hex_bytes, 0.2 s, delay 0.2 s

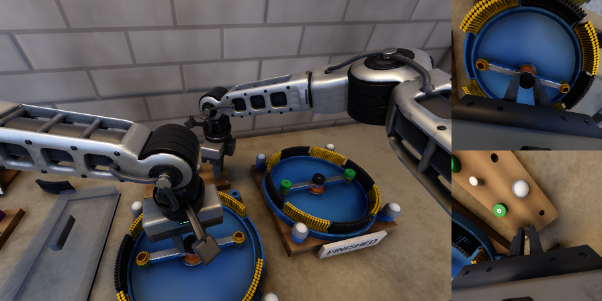R -21 394 399, 0 100 0, 30 0 95, 11. L -64 356 173, 0 100 0, -96 0 -29, 27. Base. Camera 447, 0 63 78, 100 0 0

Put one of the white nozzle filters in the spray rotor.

800800800800800800ED47FF7F78017FD7FDDAECA0800800800
